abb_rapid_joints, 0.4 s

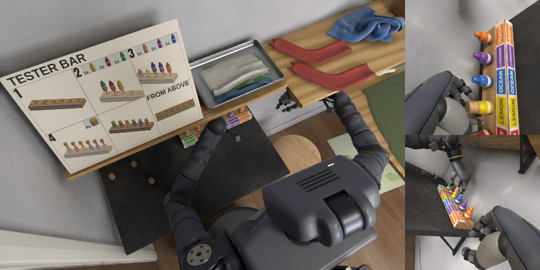R joints 1 52 6 81 118 -74 -73, 469 -386 73, 16 50 -85, 52 69 50, 10, tips 15 29 124, 15 65 125, 6 43 74, -10 40 66, -21 39 60. L joints 41 2 -52 90 12 -76 -5, 571 -71 75, 34 25 -91, -59 81 0, 22, tips 15 -20 124, 15 -73 126, 7 -43 74, -10 -40 66, -22 -40 58. Torso joints 673. Base. Camera 98 219 1085, 38 -20 -90, -47 -88 0
T_ROB_R: MoveAbsJ [1.5,52.3,6.3,80.7,118.1,-74.3,-73.3], vmax, fine, tool0;
T_ROB_R: g_MoveTo 10.1;
T_ROB_R: Set_thumb [15.4,28.9,124.2];
T_ROB_R: Set_index [15.5,64.8,125.2];
T_ROB_R: Set_middle [6.2,43.2,74.3];
T_ROB_R: Set_ring [-9.6,39.9,65.6];
T_ROB_R: Set_little [-21.1,39.3,59.9];
T_ROB_L: MoveAbsJ [41.1,1.6,-52.2,90.5,12.1,-76.3,-5.3], vmax, fine, tool0;
T_ROB_L: g_MoveTo 22.3;
T_ROB_L: Set_thumb [15.2,-20.5,123.9];
T_ROB_L: Set_index [14.9,-72.6,125.6];
T_ROB_L: Set_middle [6.6,-43.0,74.2];
T_ROB_L: Set_ring [-9.9,-40.1,66.1];
T_ROB_L: Set_little [-21.5,-40.1,58.4];
Set_torso [672.6];
Set_base [0.0,0.0,0.0];

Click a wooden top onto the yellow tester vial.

T_ROB_R: MoveAbsJ [1.5,52.3,6.3,80.6,118.1,-74.3,-73.3], vmax, fine, tool0;
T_ROB_R: Set_thumb [15.3,29.4,124.2];
T_ROB_R: Set_index [15.4,64.0,125.1];
T_ROB_R: Set_middle [6.0,43.6,73.7];
T_ROB_R: Set_little [-20.9,39.3,60.0];
T_ROB_L: MoveAbsJ [41.3,1.5,-52.1,90.6,12.3,-76.6,-5.4], vmax, fine, tool0;
T_ROB_L: g_MoveTo 22.8;
T_ROB_L: Set_thumb [15.2,-20.6,124.0];
T_ROB_L: Set_middle [6.6,-43.1,74.6];
T_ROB_L: Set_ring [-9.9,-40.1,66.3];
T_ROB_L: Set_little [-21.5,-39.1,59.1];
Set_base [0.1,0.0,0.0];
